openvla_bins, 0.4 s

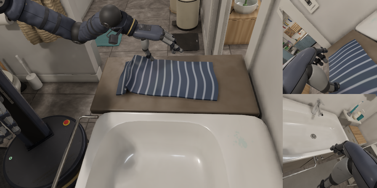R -294 43 469, 12 66 74, 61 54 -58, 96, tips 15 -12 123, 21 106 124, 4 106 125, -13 107 122, -28 104 102. L 74 -140 782, 42 62 66, -90 20 39, 82, tips 15 -7 124, 23 -120 118, 5 -88 125, -13 -86 122, -28 -89 109. Camera 1434, -12 -66 -74

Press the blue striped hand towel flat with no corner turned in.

128 128 128 128 128 128 255 128 128 128 128 128 128 128 128 128 128 128 128 128 128 128 187 154 114 125 145 114 216 128 128 128 128 128 128 128 128 128 128 128 128 128 128 128
